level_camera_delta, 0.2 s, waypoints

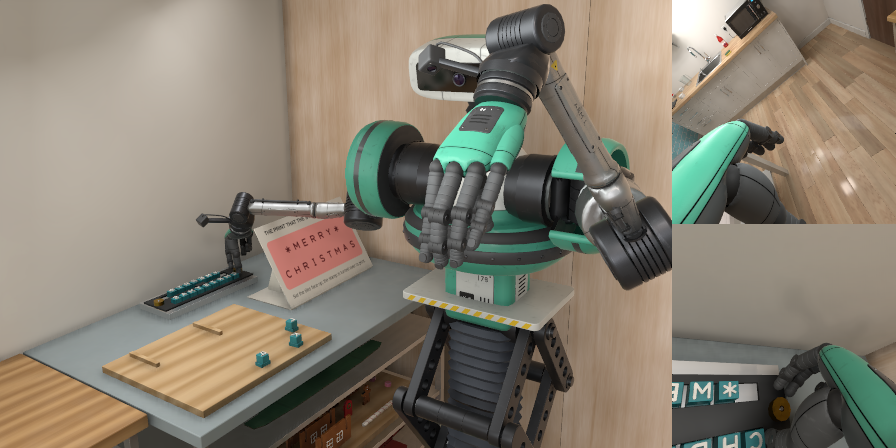R -302 688 1867, 1 100 0, -30 0 95, 41, tips 11 14 125, 23 69 126, 6 70 125, -10 40 66, -21 39 59. L 120 233 702, 0 100 0, 61 0 79, 96, tips 15 12 123, 21 -106 124, 4 -106 125, -13 -107 122, -28 -104 102. Base. Camera 728, -1 29 96, 100 3 0

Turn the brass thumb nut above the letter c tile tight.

R501499498499454501505t500496500i500500500m500500501r500500500l500500500 L501500499500500500500 B500500500
